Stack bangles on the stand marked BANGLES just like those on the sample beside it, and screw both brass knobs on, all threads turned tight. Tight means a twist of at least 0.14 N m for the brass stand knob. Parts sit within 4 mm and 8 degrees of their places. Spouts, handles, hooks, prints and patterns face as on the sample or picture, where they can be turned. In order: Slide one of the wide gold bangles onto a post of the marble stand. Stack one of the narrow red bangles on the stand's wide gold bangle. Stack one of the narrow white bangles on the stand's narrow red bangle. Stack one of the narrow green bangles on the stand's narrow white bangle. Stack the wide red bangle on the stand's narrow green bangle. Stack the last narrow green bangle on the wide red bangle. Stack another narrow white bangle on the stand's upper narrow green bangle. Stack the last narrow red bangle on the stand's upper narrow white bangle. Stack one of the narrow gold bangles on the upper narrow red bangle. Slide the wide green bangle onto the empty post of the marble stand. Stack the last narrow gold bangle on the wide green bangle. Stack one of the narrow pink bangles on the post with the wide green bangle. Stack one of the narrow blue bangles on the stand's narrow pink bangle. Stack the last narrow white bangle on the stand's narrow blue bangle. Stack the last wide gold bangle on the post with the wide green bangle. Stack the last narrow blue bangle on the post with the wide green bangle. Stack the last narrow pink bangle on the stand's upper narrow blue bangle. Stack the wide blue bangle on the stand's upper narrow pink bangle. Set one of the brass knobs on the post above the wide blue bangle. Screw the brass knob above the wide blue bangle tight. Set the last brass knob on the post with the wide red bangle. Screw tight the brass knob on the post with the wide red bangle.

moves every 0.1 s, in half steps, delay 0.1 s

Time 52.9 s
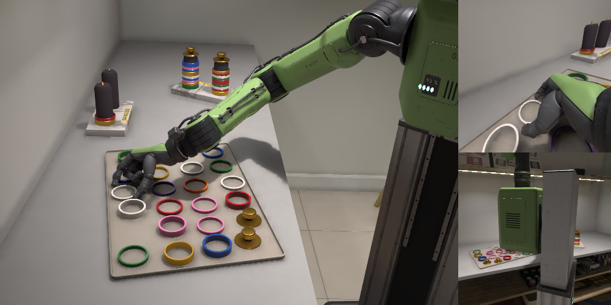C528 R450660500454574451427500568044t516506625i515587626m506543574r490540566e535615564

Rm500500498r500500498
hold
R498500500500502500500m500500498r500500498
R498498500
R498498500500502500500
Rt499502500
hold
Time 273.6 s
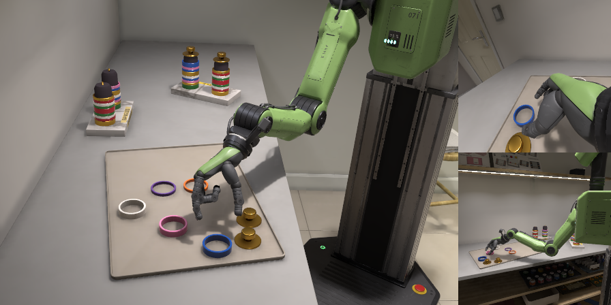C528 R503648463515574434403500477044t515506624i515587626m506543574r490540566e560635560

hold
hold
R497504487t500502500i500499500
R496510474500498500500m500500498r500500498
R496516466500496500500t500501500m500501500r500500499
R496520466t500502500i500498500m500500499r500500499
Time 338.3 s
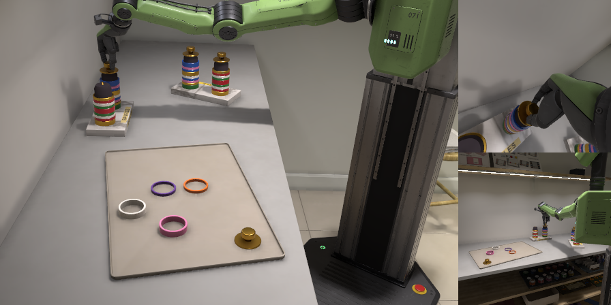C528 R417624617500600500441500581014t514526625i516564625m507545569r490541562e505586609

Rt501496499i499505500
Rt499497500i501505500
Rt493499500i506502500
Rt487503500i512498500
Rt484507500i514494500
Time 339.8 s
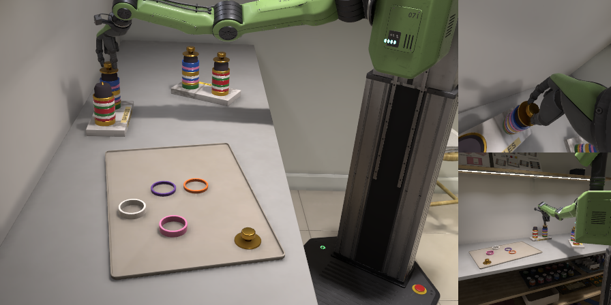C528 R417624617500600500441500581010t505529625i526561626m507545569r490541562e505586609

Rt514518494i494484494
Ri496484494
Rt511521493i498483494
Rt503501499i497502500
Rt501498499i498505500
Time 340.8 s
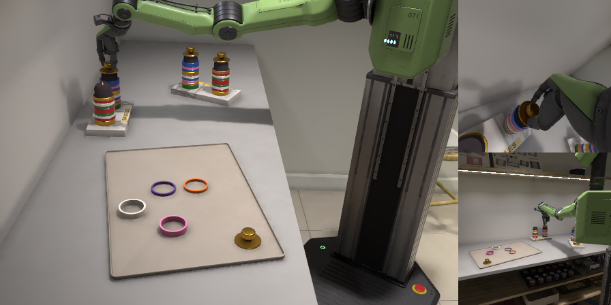C528 R417624617500600500441500581018t508524624i523569626m507545569r490541562e505586608

Rt495509500i506492499
Rt505513499i497488497
Rt512516498i491483495
Rt516512499
Ri493487496
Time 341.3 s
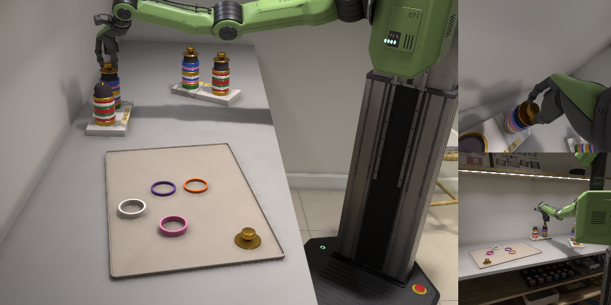C528 R417624617500600500441500581004t500533624i529559625m507545569r490541562e505586609

Rt515512498
Rt515514496i493487494
Ri493486493
Rt515516495i493485493
Rt514518494i494485494
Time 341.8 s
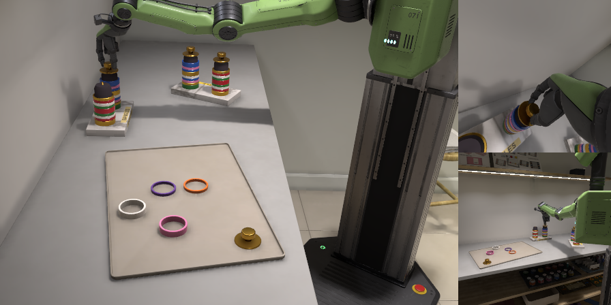C528 R417624617500600500441500581011t506528625i524562625m507545569r490541562e505586609

Rt513519494
Ri497483494
Rt504501499i497501500
Rt502499499i498503500
Rt501497499i500505500
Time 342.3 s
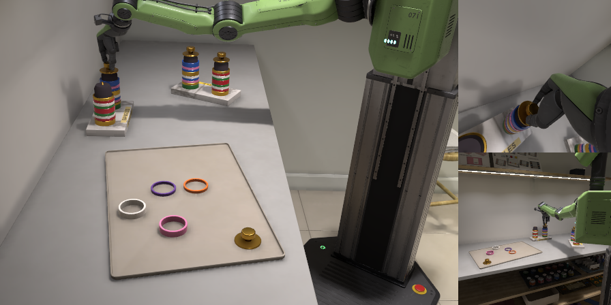C528 R417624617500600500441500581016t515525625i515566625m507545569r490541562e505586609

Rt498498500i502504500
Rt492500500i508501500
Rt486504500i513497500
Rt485507500i514493500
Rt491508500i509492500
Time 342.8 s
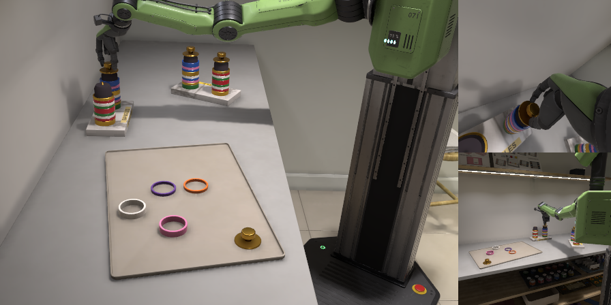C528 R417624617500600500441500581017t504525625i526568626m507545569r490541562e505586608

Rt501511499i500489498
Rt510515499i493485496
Rt513517497i491483494
Rt516511499i493487496
Rt515511498
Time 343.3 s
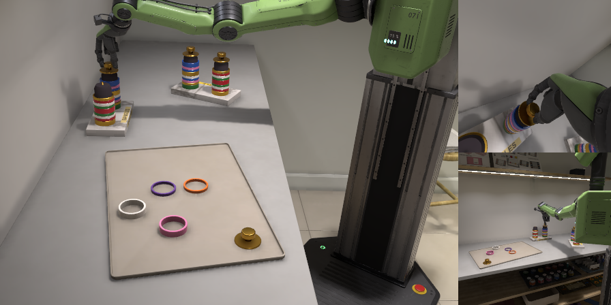C528 R417624617500600500441500581004t500533624i529559625m507545569r490541562e505586609

Rt516512497i493487494
Rt515514496i492487493
Rt515515495i492486493
Rt515517495i493486494
Rt514519494i495484494
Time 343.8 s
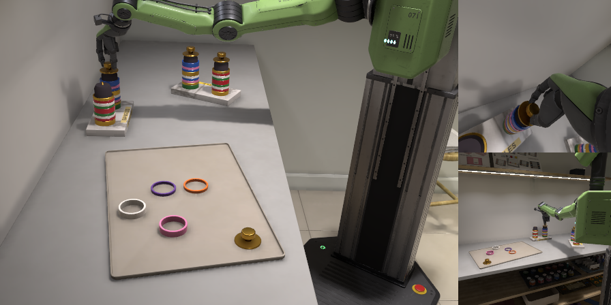C528 R417624617500600500441500581012t507528625i523563625m507545569r490541562e505586609

Ri496483494
Rt510521493i498483494
Rt503500499i498502500
Rt500497499i500505500
Rt499497499i501505500
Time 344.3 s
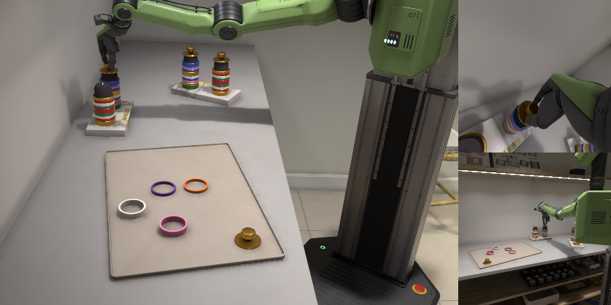C528 R417624617500600500441500581016t516525625i515566625m507545569r490541562e505586609

Rt494498500i505503500
Rt488502500i511499500
Rt484506500i514494500
Rt487508500i512492500
Rt497510500i504491499
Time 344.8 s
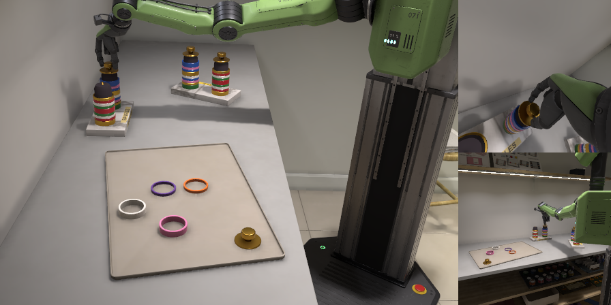C528 R417624617500600500441500581014t501526624i529566626m507545569r490541562e505586608

Rt507514499i495487497
Rt513517498i491483495
R500500500t516512499i493487496
Ri493487495
Rt516512498
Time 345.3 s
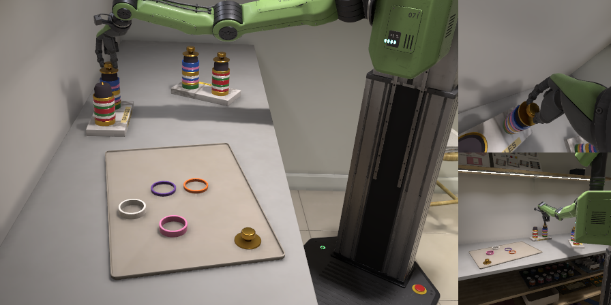C528 R417624617500600500441500581005t501532625i529559625m507545569r490541562e505586609

Rt515513496i492487494
Rt515515495
Rt515516494i493485493
Rt514518494i494484493
Ri495484494
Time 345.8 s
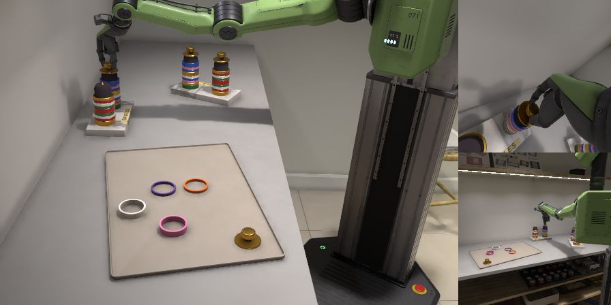C528 R417624617500600500441500581012t509527625i522563625m507545569r490541562e505586609

Rt510521494
Rt503501499i497502500
Rt501498499i498504500
Rt501497499i499505500
Rt498498500i503503500
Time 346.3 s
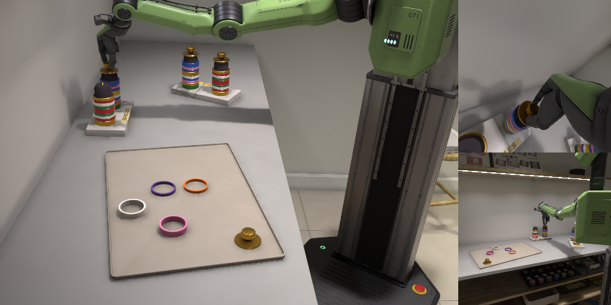C528 R417624617500600500441500581017t515524624i515568625m507545569r490541562e505586609

Rt491500500i509500500
Rt485504500i514496500
Rt485508500i514493500
Rt492509500i507492499
Rt503512500i498489498
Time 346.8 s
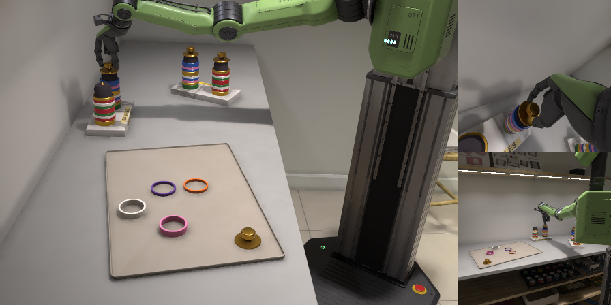C528 R417624617500600500441500581012t499528624i531564626m507545569r490541562e505586608

Rt512516498i492484495
Rt514517497i492484494
Rt516511499i493487496
Rt516511498i493488495
Rt516512497i492487494
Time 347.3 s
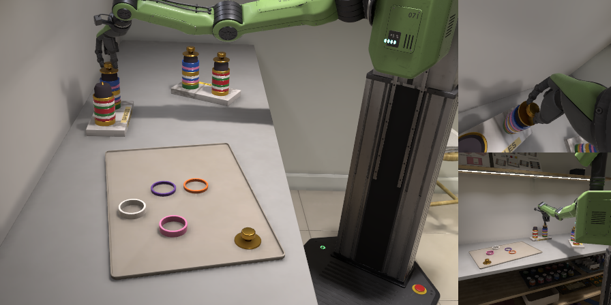C528 R417624617500600500441500581005t502532625i529559625m507545569r490541562e505586609

Rt515514496
Rt515516495i493486494
Rt514518494
Rt513519494i494484494
Rt512520494
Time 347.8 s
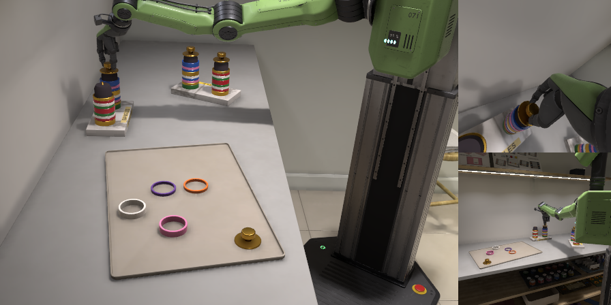C528 R417624617500600500441500581013t510527625i521563625m507545569r490541562e505586609

Ri498483494
Rt502500499i498503500
Rt501497499i500506500
Rt499497499i501505500
Rt493499500i506502500
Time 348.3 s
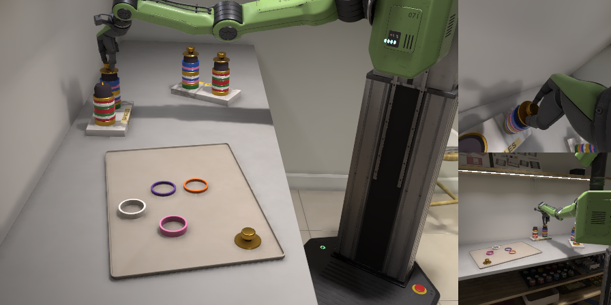C528 R417624617500600500441500581018t515524624i515568625m507545569r490541562e505586609

Rt487503500i512498500
Rt485507500i515494500
Rt489508500i510492500
Rt499510500i502490499
Rt508514499i494486497
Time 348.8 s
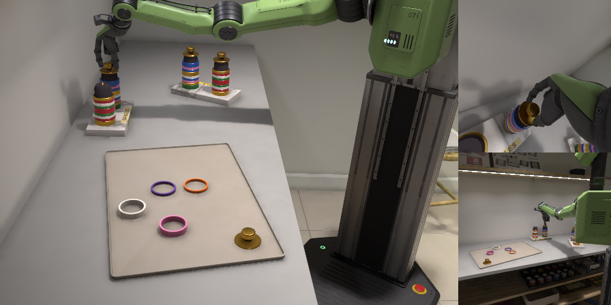C528 R417624617500600500441500581009t498530625i532563626m507545569r490541562e505586608

Rt513517497i491483494
Rt516512498i493487495
hold
Ri493487495
Rt515514497i492487494
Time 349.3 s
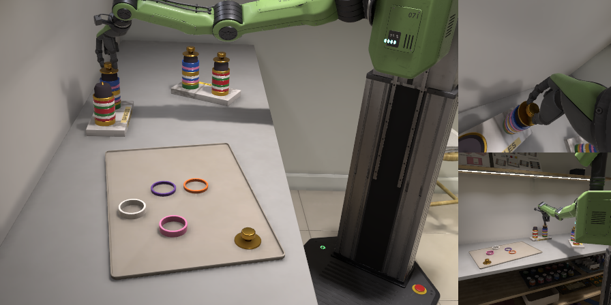C528 R417624617500600500441500581007t503531625i529559625m507545569r490541562e505586609

Rt515515495
Rt515517494i494485493
Ri495484494
Rt512520494i495484494
hold
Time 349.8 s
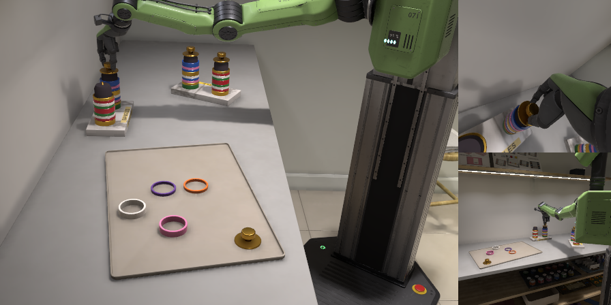C528 R417624617500600500441500581013t511526625i519564626m507545569r490541562e505586609

Rt504501499i497502500
Rt503497499i499505500
Rt503497499i500505500
Rt497498500i504503500
Rt490501500i510499500
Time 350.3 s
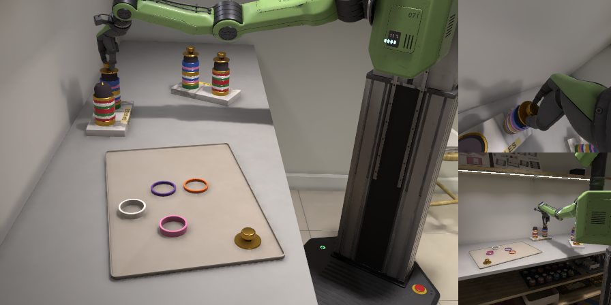C528 R417624617500600500441500581019t515523624i515569625m507545569r490541562e505586608

Rt485505500i514495500
Rt486508500i513493500
Rt494509500i505492499
Rt505513499i497488497
Rt512517498i491483495
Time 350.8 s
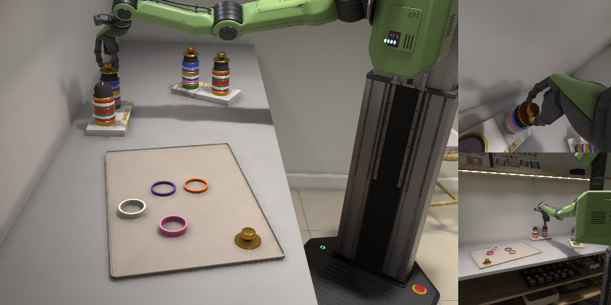C528 R417624617500600500441500581007t498531624i531561625m507545569r490541562e505586608

Rt516512499
R500500500i493487496
Rt516512498
Rt516513497i493487494
Rt517514496i493487493
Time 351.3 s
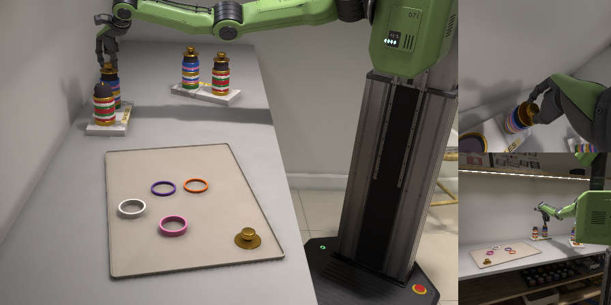C528 R417624617500600500441500580006t501532624i528560626m507545569r490541562e505586609

Rt517515495i492486493
Rt518516495i493486494
hold
Rt518518495i497484495
Rt513499501i495503501
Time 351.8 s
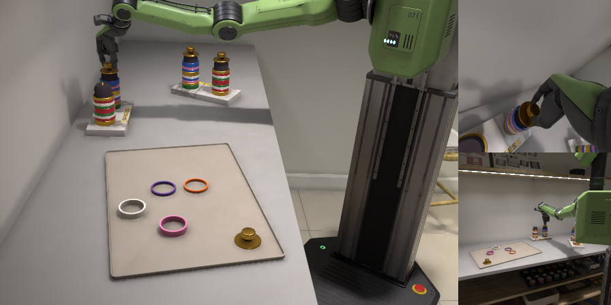C528 R417624617500600500440500580010t503529623i520562625m507545569r490541562e505586609

Rt512496501i496505500
Rt510495501i499506500
Rt502497500i502504500
Rt493500500i507501500
Rt487504500i513497500
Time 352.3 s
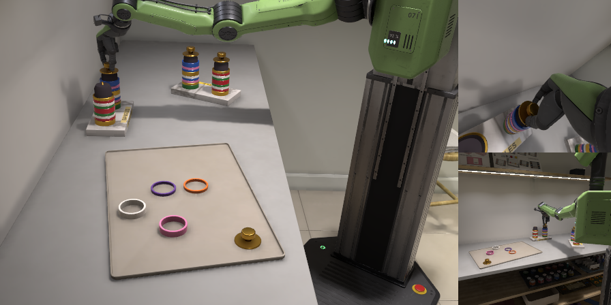C528 R417624617500600500441500581020t514523625i517570626m507545569r490541562e505586609

Rt485507500i514493500
Rt491508499i509492499
Rt501511499i500489498
Rt510515498i493485496
Rt513517498i491484495
